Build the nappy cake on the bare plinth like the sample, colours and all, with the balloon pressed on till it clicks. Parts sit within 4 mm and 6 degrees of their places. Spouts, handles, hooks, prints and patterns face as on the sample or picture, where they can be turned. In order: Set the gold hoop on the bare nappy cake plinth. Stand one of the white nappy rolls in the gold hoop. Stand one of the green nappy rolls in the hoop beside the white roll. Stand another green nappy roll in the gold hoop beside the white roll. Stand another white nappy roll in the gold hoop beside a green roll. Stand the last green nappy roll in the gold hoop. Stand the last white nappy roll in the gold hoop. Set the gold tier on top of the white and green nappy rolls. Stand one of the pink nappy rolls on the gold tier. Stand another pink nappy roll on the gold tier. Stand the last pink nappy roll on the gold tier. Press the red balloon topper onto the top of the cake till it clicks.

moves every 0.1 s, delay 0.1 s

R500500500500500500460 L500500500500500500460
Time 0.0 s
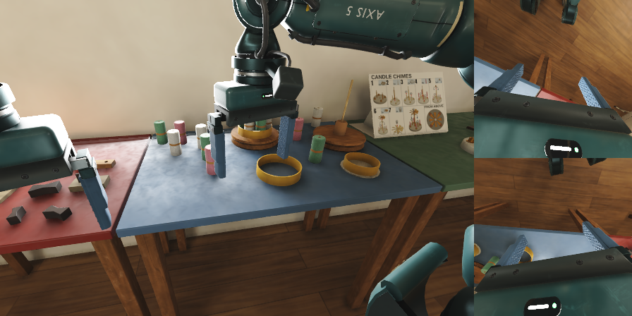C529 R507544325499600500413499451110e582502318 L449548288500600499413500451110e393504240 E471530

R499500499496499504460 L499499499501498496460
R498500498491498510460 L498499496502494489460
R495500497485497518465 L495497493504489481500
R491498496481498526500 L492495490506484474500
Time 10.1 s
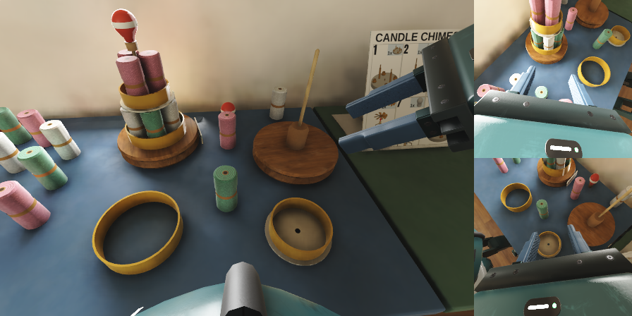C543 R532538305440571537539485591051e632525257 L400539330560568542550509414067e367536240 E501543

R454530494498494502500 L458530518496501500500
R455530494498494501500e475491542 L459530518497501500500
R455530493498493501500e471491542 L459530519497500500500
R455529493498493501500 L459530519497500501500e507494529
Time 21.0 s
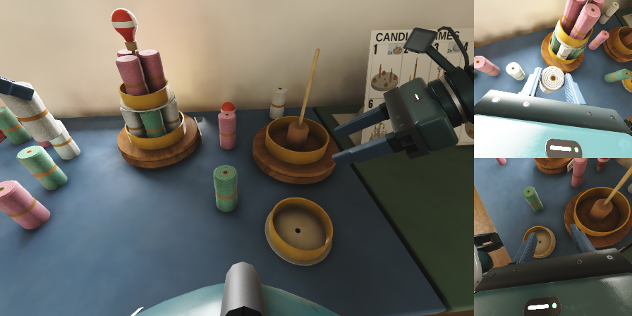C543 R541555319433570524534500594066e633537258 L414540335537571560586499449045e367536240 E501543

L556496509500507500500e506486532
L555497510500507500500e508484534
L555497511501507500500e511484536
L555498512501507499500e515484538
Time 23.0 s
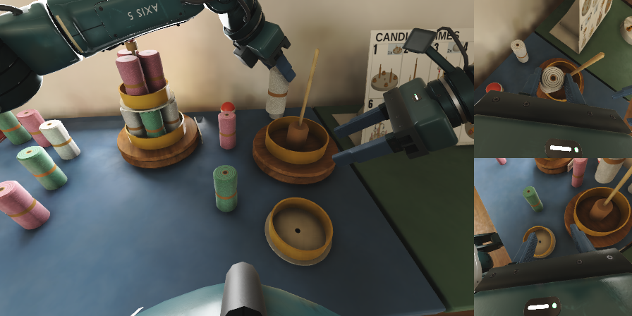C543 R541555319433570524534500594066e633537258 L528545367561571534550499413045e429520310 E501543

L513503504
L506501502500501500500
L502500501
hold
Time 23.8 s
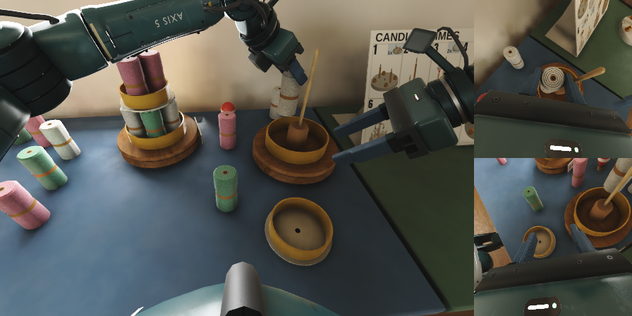C543 R541555319433570524534500594066e633537258 L534549368562571533548499412045e437523312 E501543

L500522500
L500521500
L500520500
L500518500
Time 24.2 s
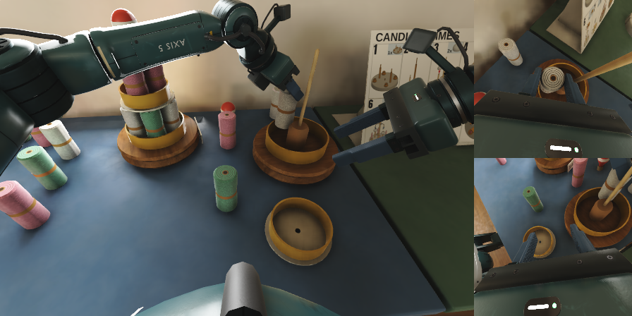C543 R541555319433570524534501594066e633537258 L534558368562571534548500413045e435527312 E501543

L499517500
L499514500e498502500
L500509500
hold
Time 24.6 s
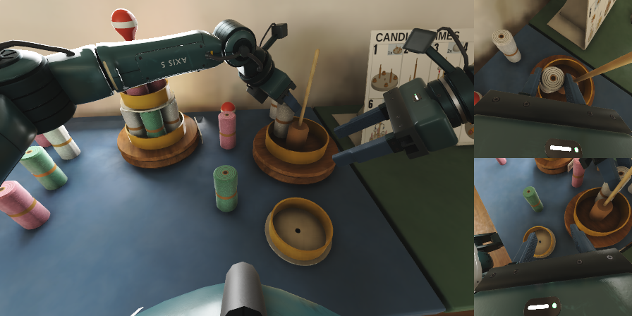C543 R541555319433570524534500594066e633537258 L534565368562571534549500413045e435530312 E501543

hold
hold
L500500500500500500510
hold
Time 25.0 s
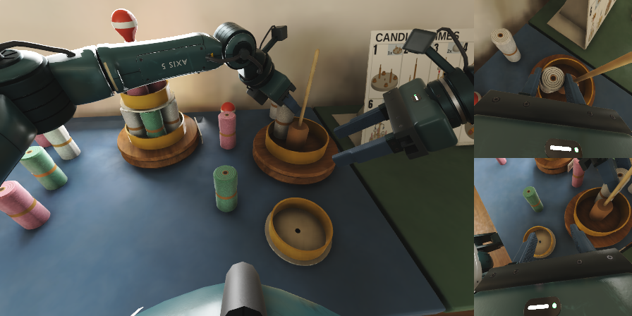C543 R541555319433570524534500594066e633537258 L534565368562571534549500413045e434530312 E501543

hold
hold
L500495500
L500486500
R494501500 L496480500
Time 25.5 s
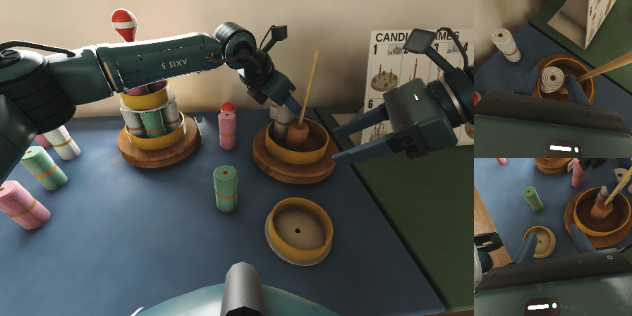C543 R541555319433570524534501594066e633537258 L534565368562571534549499413055e435529312 E501543

R483503500500498500500 L489481500500498500500
R468506501500497500500 L476486498500496500500
R454508501500496500500 L461493494500494500500
R447509500500495500500 L451498489500492500500
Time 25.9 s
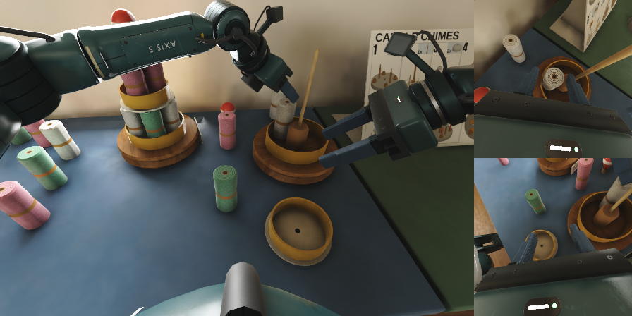C543 R534557319432570522531501595066e631537264 L529557368561571536551500414055e430525311 E501543

R445510500500495500500 L448500485500492500500
R445510501501495500500e469499545 L450501481500492500500
R446510501501495500500e465496542 L450501478499492500500
R452508500500496500500 L450499476499492500500
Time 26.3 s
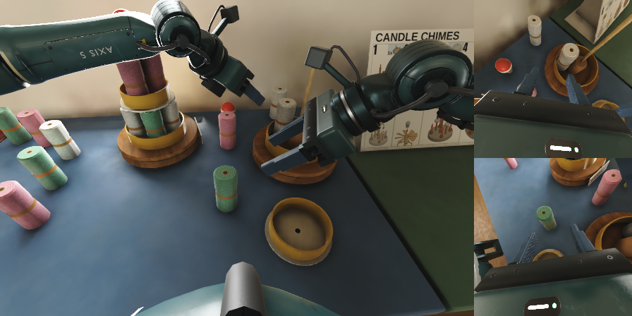C543 R511561319431570517524501597066e618538284 L507557361556570543561500421055e410524304 E501543

R463506500500497501500 L451498475500492500500
R475504500500498501500 L451497476500492500500e460499466
R486503500500499500500 L450496477499492501500e463501464
R494501500 L449496480499492501500e465503461
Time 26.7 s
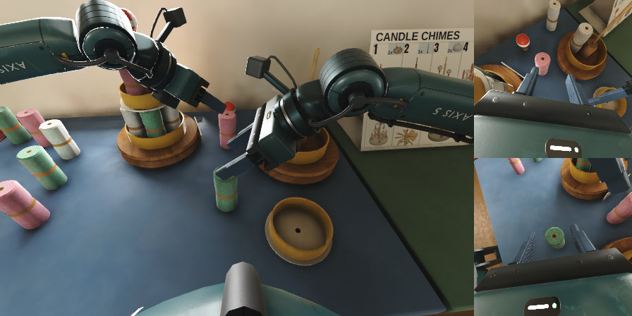C543 R494564318430570513519501598066e606537296 L486556351551570550570500429055e391524290 E501543

L448496483500492500500
L446496487500492500512
R500500500 L445497491499492500500
L444499496499492500500
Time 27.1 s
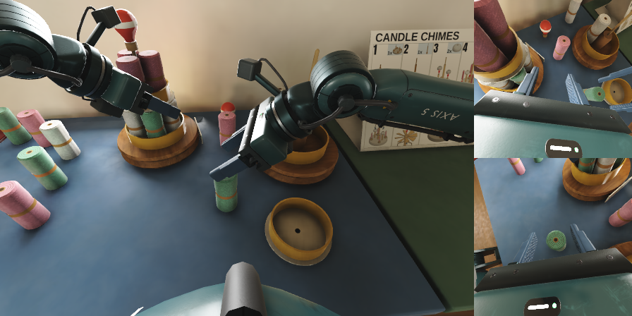C543 R492564318430570513519501598066e604537297 L463554343544570556578500438055e377527272 E501543

L444500499499492500500
L444500503500492501500
L444501506500492501500
L445502508499492500500
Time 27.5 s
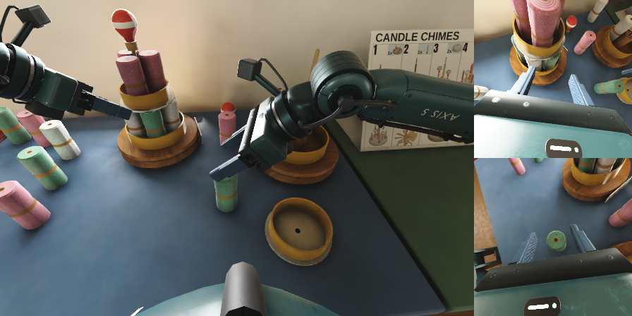C543 R492564318430570513519501598066e604537297 L439553342537570561585500448067e370533255 E501543

L445503510500491500500
L446504513500491500500
L446505515500492500500
L447505516500492500500
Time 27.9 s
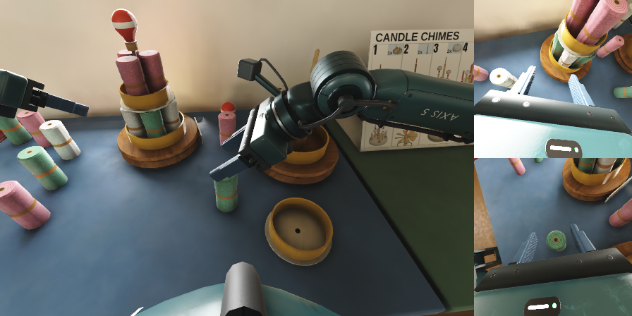C543 R492564318430570513519501598066e604537297 L416554347530570564591499459067e368536246 E501543

L447505517500491501500
L448507518500491501500
L448507519500492500500
L449508519500492500500
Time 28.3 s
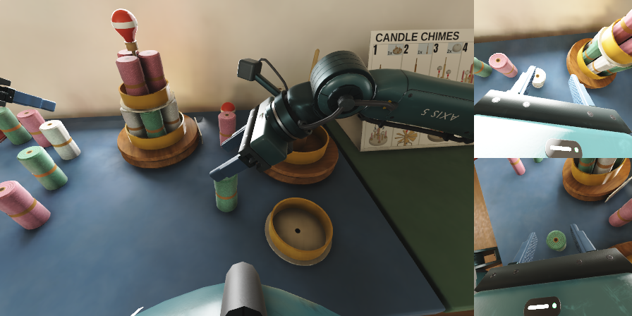C543 R492564318430570513519501598066e604537297 L393557354521571568596499470067e368536246 E501543

L449507520500492501500e503496513
L450508521500491501500e504494517
L450508522500491500500e506493521
L451509523500492500500e507496525
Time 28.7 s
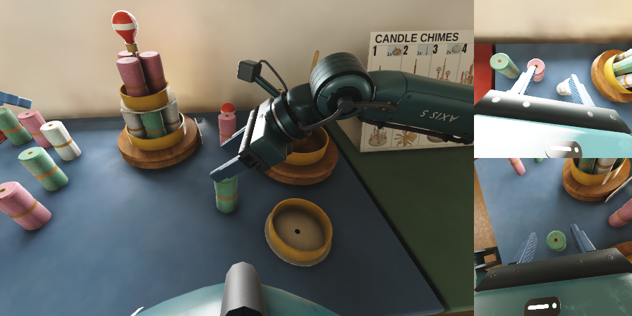C543 R492565318430570513519501598066e604538297 L370561363513571569598499482067e368536251 E501543

L452507523501492501500
L457508520500492501500
L466506517500494500500
L478504512501496500500
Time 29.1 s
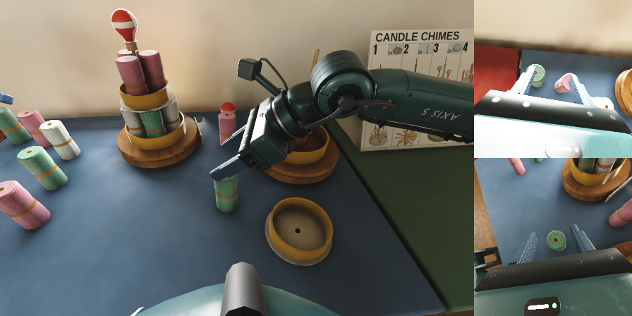C543 R492564318430570513519501598066e604537297 L350564372505571570600499494067e372533263 E501543

L487503507
L494501503500498501500
hold
L500499501500500500500
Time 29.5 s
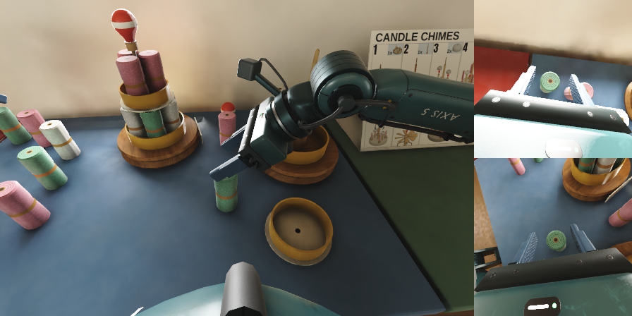C543 R492564318430570513519501598066e604537297 L343565375502571571600499498067e375534270 E501543

hold
hold
hold
R500509500
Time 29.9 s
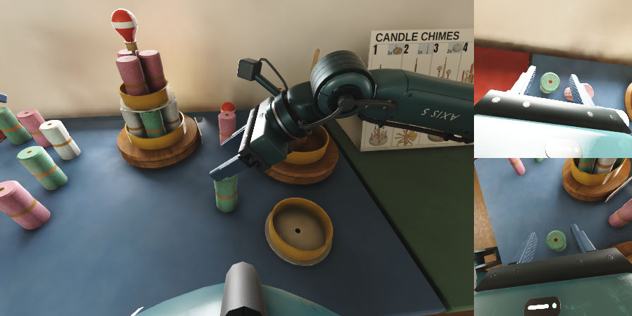C543 R492564318430570513519501598066e604537297 L342565376502571571600499498067e375533270 E501543

R500517501
R500520501
R500519500500500500476
R500514500
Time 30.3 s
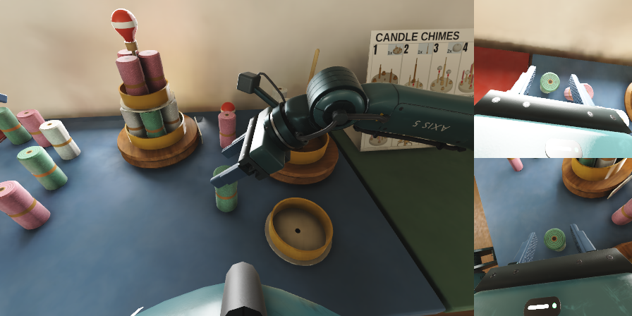C543 R492570319430570513519501598066e605540297 L343565376502571571600499498067e375533270 E501543

R500508500
hold
hold
R500500500
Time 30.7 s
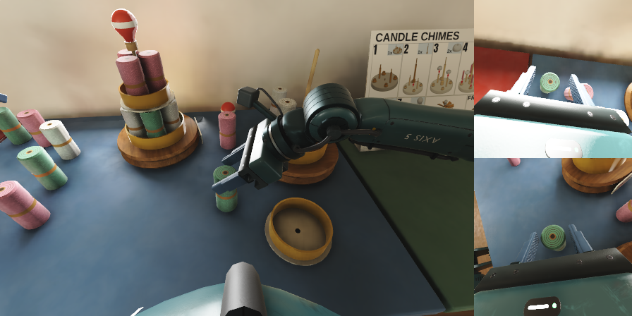C543 R492574319430570513519501598055e605543297 L343565376502571571600499498067e375533270 E501543

hold
hold
R500488500
R502474500500500500497
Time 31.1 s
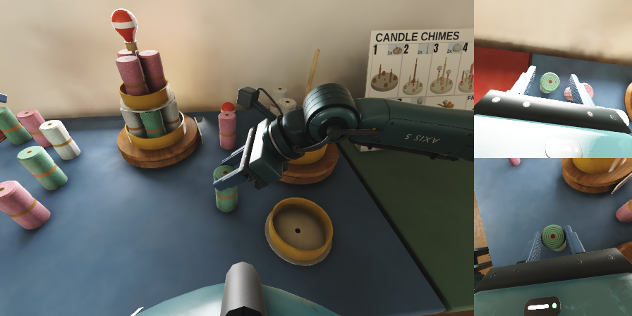C543 R492574319430570513519501598044e605543297 L343565376502571571600499498067e375533270 E501543

R506460502
R511452506
R517449511501500500500
R522452516
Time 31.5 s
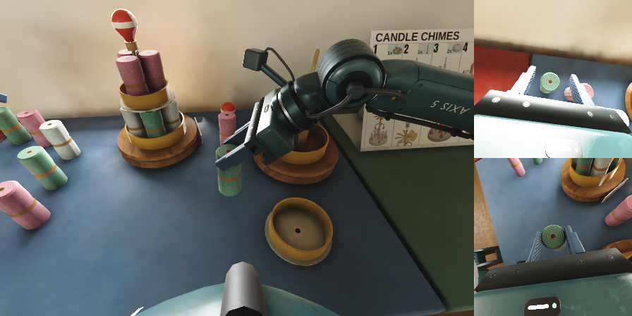C543 R495559320430570513519501598044e606536296 L343565376502571571600499498067e375533270 E501543

R526457523
R528462528
R528467534
R528472539e497490501
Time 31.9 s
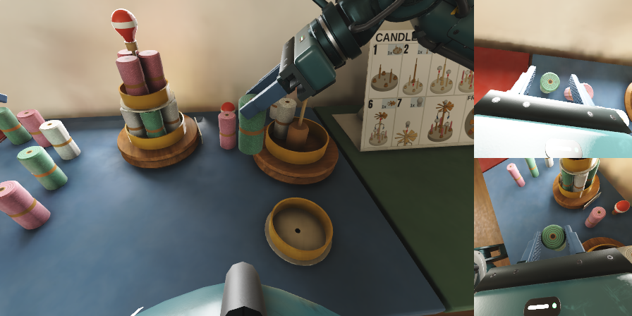C543 R506539329430570513519500598044e608530294 L343565376502571571600499498067e375533270 E501543

R526477543
R525481545
R524485547
R524488548
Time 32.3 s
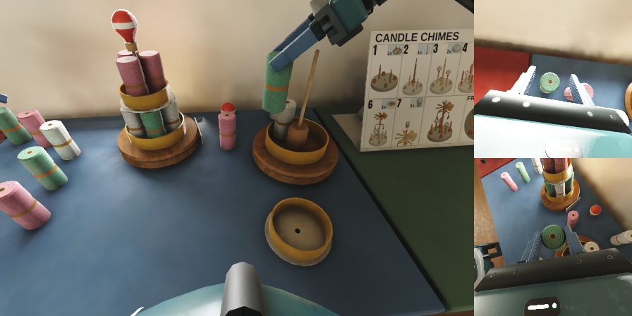C543 R517529347430570513518500598044e605527296 L343565376502571571600499498067e375534270 E501543

R525494548
R526501546500500499500
R527510534
R527517520
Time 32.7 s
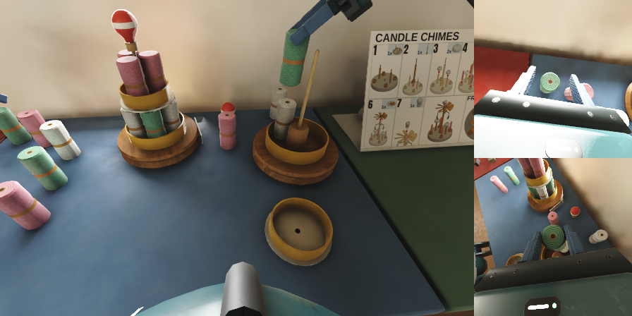C543 R528526368430570513518500598044e595524301 L343565376502571571600499498067e375534270 E501543

R525521505
R520520495500501500500
R513514492
R507507494
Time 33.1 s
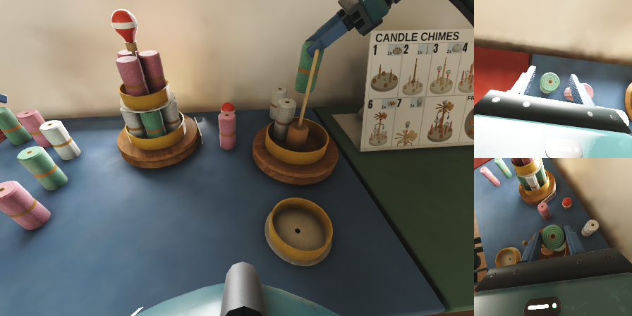C543 R538533372430570513518499598044e599528300 L343565376502571571600499498067e375534270 E501543

hold
R500501500
hold
hold
R500506500 L500509500
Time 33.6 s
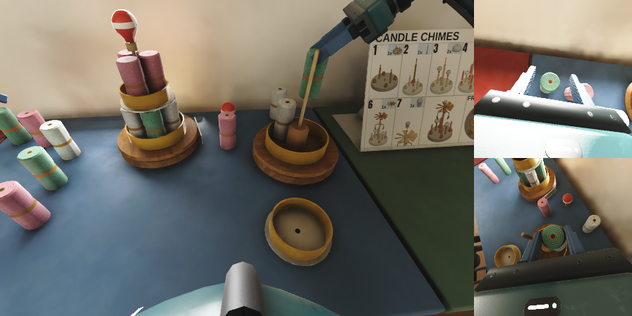C543 R540535370430570514518499598044e601529299 L343565376502571571600499498067e375534270 E501543

R500513501 L500518501
R500520501 L500522501
R500524500 L500519501500500500475
R501529500 L500513500
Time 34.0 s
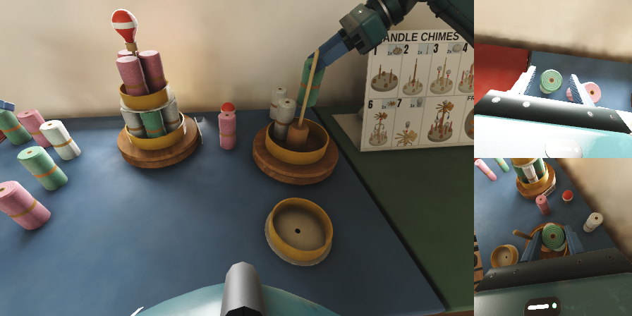C543 R539542371430570514518499598044e603532298 L343572376502571571600499498066e375536270 E501543

R501533500 L500508500
R500529499
R500521499
R499517500
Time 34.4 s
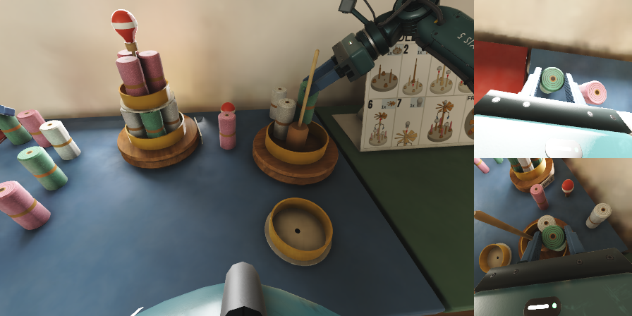C543 R540554371430570514519499598044e605539297 L343575376502570571600499498045e375537270 E501543

R500516501
R500516500
R500514500
R500511500
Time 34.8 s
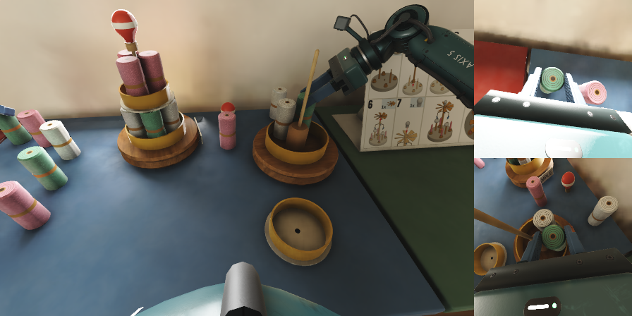C543 R540561371430570514519500598044e606542296 L343575376502570571600499498045e375537270 E501543

R500507500
R500503500
R500501500
hold
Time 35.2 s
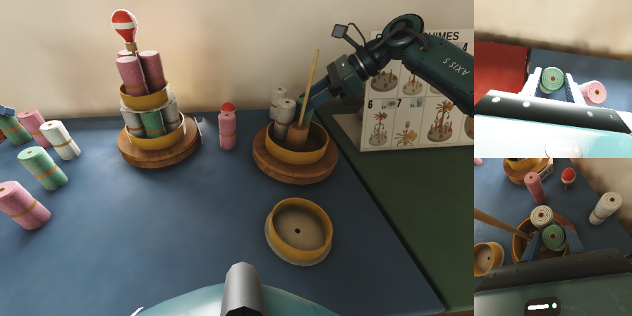C543 R540564371430570514519499598044e606544296 L343575376502570571600499498045e375537270 E501543

hold
R500500500500500500510
hold
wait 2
R500495500 L500495499
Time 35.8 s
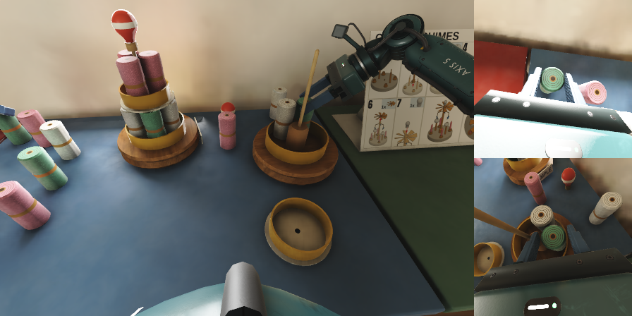C543 R540564371430570514519499598054e607544296 L343575376502570571600499498045e375537270 E501543

R500486500 L500484499
R499478504500503500500e498485503 L499470494
R499475512500509500500 L499460485
R498478522500514500500 L504459474
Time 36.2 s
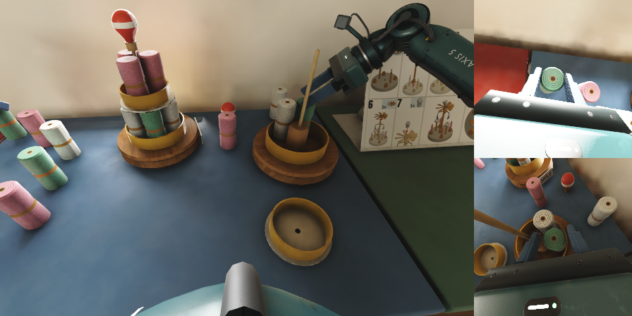C543 R540559371430570515520499598054e606541296 L342568375502571571600499498045e374535269 E501543

R496485532500516500500 L514465467
R495494538500517500512 L526474465
R493501540501518500500 L536480468500500499500
R492507540501518500500 L544484472
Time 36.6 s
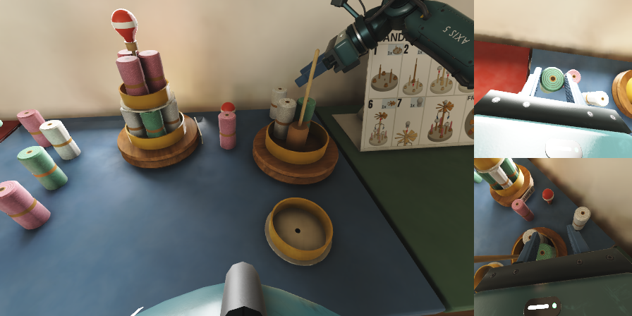C543 R538552384435570529542500591057e600535300 L348553362501570571600500498045e369533254 E501543

R491512538500518500500 L549486477
R490516535500518500500 L551488481
R490519532501517500500 L552489484
R491519527501515500500 L554490486
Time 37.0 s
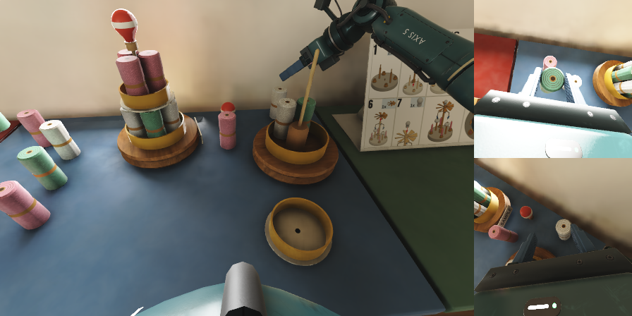C543 R534556400445570545564501577066e589534306 L368547351501570571600500499045e367536243 E501543

R494516520500511500500 L554490489
R496512512500508500500 L555490491
R498507506 L555490492
R498503503501502500500 L555490493
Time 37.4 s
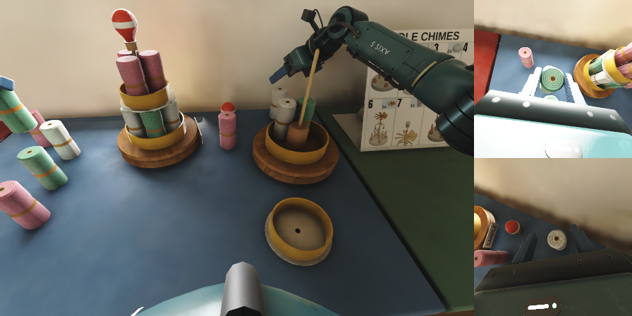C543 R531563409453570554576501565066e582536309 L391543346501571571600500498045e367536243 E501543

L554491495e505486521
L555492496
R501500500 L555491497
L555492498500501500500
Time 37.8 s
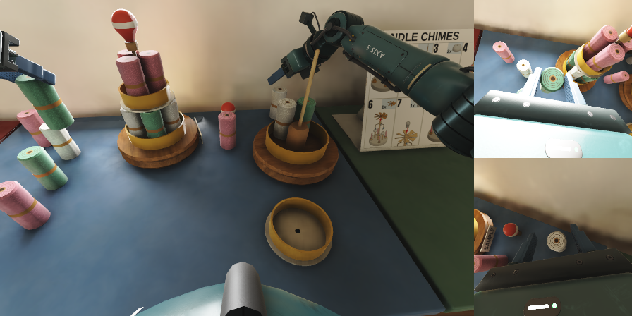C543 R530564410454569556577501563066e581536309 L415539343502571571600500498045e369530252 E501543

L555493499500503500500e516477533
L556493500500505499500e518477532
L557493501500507499500
L557494502500508500500
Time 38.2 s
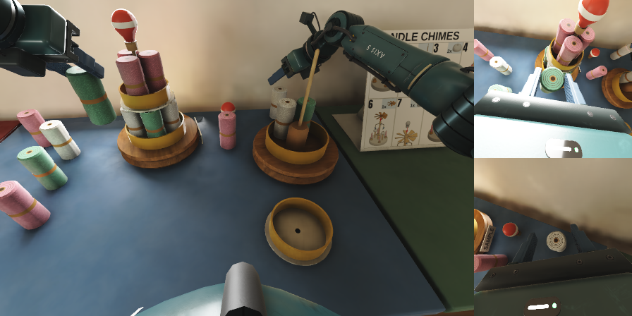C543 R531564410454569556577500563066e581536309 L438535343504571571600500495045e376521267 E501543

L557494502500509500500
L556494503500509500500
L556495504500509500500e532483529
L556496505501509500500e534484527
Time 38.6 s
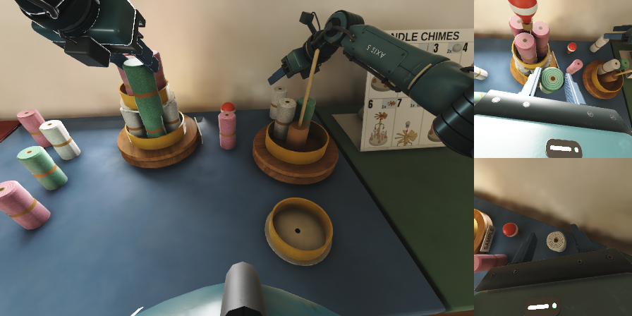C543 R531563410454569556577500563066e581536309 L463533344513571569598500482045e387513282 E501543

L557497506501509500500e537487527
L556499507500509499500e539490525
L556500509500509499500
L555501510500509500500
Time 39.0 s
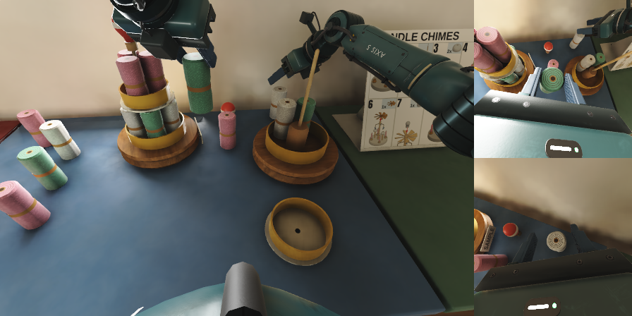C543 R530563410454569556577500563066e581536309 L487532347522571567595500469045e403507294 E501543

L554502511501509500500
L553504513501508500500
L552507515500508500500
L546509515500508500500
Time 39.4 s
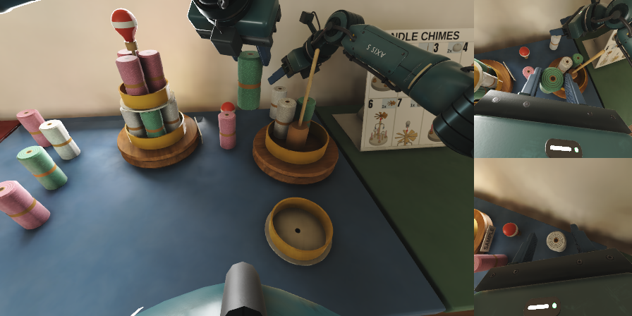C543 R531563410454569556577500563066e581536309 L511533352530571564591500458045e422506303 E501543

L535509514501506500500
L522507511501504500500e518503504
L512504507
L505501503500501499500
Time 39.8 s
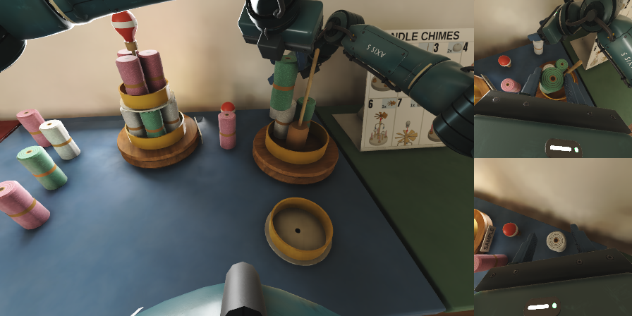C543 R530563410454569556577500563066e581536309 L527537357535571561586500449045e435509307 E501543

hold
hold
L500500500
hold
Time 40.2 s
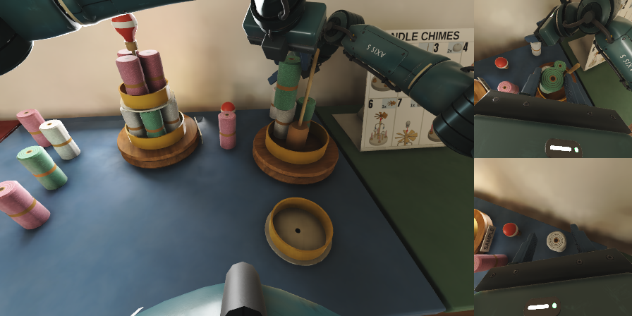C543 R530563410454569556577500563066e581536309 L528537358537571560586500449045e436509307 E501543

R500505500 L500504500
R500514500 L499510499
R501520500 L499516500
R501521500 L500521500500501500500
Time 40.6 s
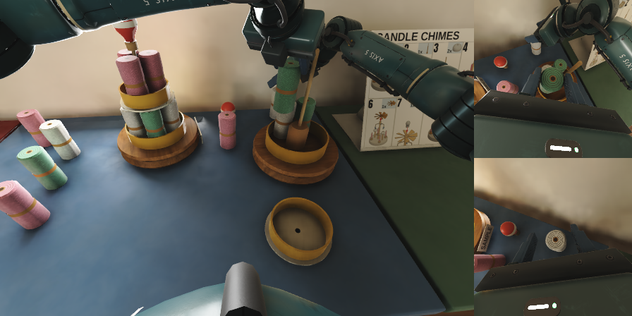C543 R530567410454569556577500563066e581537309 L528540358537571560586500449045e436510308 E501543

R500516500500500500475 L500527500
R500511500 L500532500
R500506500 L500531500
L500525500
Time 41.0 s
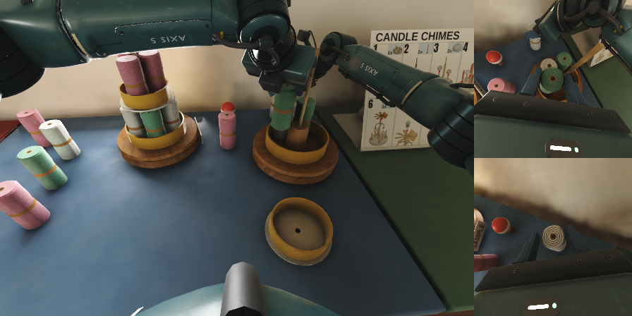C543 R531573410454569555577500563050e582541308 L528552358537571560585499448045e435515309 E501543

L499519500
L499516501
L500515500
L500515500
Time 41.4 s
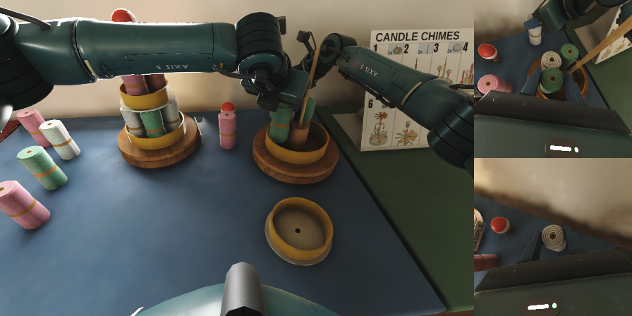C543 R531574410454569556577500563044e582541308 L528560358537571560585499448045e434520310 E501543

L500513500
L500509500
L500505500e501498500
Le502497500
